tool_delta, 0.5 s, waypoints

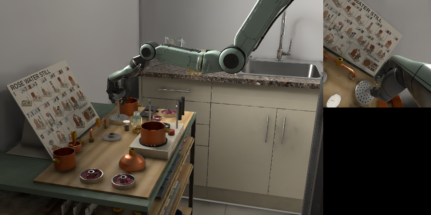R -184 534 1604, -7 100 2, -94 -7 34, 11, tips 20 35 149, 21 77 150, 8 53 90, -14 49 80. Base. Camera 1504, 0 33 94, 100 -1 0

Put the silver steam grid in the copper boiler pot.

R500500502500500500493t500506500i500496500m500500500r500499500 B500500500
